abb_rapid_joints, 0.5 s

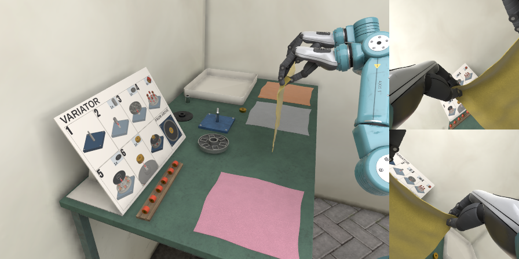R joints 102 25 -57 106 27 -90 57, 659 -96 300, 57 2 -82, 82 3 57, 0, tips 15 40 125, 23 51 126, 4 49 125. L joints 92 16 -43 107 14 -100 46, 653 105 299, 57 2 -82, -82 -3 -57, 0, tips 16 -39 125, 22 -51 126, 4 -46 125. Torso joints 160. Base. Camera 577 871 565, 36 -79 -50, -91 -41 0
T_ROB_R: MoveAbsJ [101.8,25.5,-56.6,105.9,27.0,-90.4,57.3], vmax, fine, tool0;
T_ROB_R: g_MoveTo 0.0;
T_ROB_R: Set_thumb [15.4,40.2,124.5];
T_ROB_R: Set_index [23.1,50.5,125.7];
T_ROB_R: Set_middle [3.6,48.9,124.6];
T_ROB_L: MoveAbsJ [91.5,16.2,-42.7,106.9,13.6,-100.1,46.0], vmax, fine, tool0;
T_ROB_L: g_MoveTo 0.0;
T_ROB_L: Set_thumb [16.1,-39.4,124.9];
T_ROB_L: Set_index [21.9,-50.9,125.8];
T_ROB_L: Set_middle [4.3,-45.6,125.0];
Set_torso [159.8];
Set_base [0.0,0.0,0.0];

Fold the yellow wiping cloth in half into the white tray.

T_ROB_R: MoveAbsJ [101.7,25.6,-56.5,105.9,27.1,-90.3,57.2], vmax, fine, tool0;
T_ROB_R: Set_thumb [16.5,57.6,117.8];
T_ROB_R: Set_index [19.6,37.8,120.1];
T_ROB_R: Set_middle [4.2,44.5,122.3];
T_ROB_L: MoveAbsJ [91.6,16.0,-42.9,106.7,13.6,-100.1,46.1], vmax, fine, tool0;
T_ROB_L: Set_thumb [16.6,-58.0,117.7];
T_ROB_L: Set_index [19.7,-37.2,119.9];
T_ROB_L: Set_middle [4.7,-40.5,122.2];
Set_base [97.9,-42.4,-6.2];
